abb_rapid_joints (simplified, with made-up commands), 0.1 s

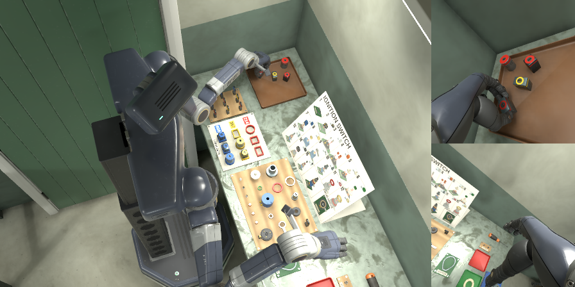R joints 92 80 -47 103 85 -97 4, 381 -445 445, 0 0 -100, 100 0 0, 96, tips 15 -12 123, 21 106 124, 4 106 125, -13 107 122, -28 104 102. L joints 15 24 19 67 -8 -52 2, 540 440 36, 0 0 -100, -84 -55 0, 26, tips 16 -25 124, 23 -67 125, 6 -66 125, -10 -40 63, -21 -39 57. Torso joints 708. Base. Camera 23 -690 1838, 11 42 -90, 96 -29 -2
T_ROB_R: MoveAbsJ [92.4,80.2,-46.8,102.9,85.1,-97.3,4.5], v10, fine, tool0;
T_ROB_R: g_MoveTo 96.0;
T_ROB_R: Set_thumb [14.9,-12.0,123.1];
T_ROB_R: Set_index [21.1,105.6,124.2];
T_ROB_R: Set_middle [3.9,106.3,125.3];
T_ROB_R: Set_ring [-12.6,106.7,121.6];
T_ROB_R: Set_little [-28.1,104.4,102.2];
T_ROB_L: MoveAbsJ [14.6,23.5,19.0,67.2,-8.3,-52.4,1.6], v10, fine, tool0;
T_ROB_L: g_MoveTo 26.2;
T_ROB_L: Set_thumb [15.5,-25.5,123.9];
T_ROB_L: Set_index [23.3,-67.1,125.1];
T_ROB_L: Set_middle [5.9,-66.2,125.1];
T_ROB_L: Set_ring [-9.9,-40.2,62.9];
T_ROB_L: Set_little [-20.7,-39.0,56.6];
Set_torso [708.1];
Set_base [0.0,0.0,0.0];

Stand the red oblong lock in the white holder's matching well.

T_ROB_L: MoveAbsJ [14.5,23.6,18.9,67.6,-8.3,-52.9,1.5], v20, fine, tool0;
T_ROB_L: g_MoveTo 11.4;
T_ROB_L: Set_thumb [18.1,-52.8,114.3];
T_ROB_L: Set_index [21.6,-53.6,121.2];
T_ROB_L: Set_middle [6.0,-52.2,119.2];
T_ROB_L: Set_ring [-10.0,-40.3,60.7];
T_ROB_L: Set_little [-20.0,-39.2,55.0];
Set_base [0.0,-0.1,0.0];
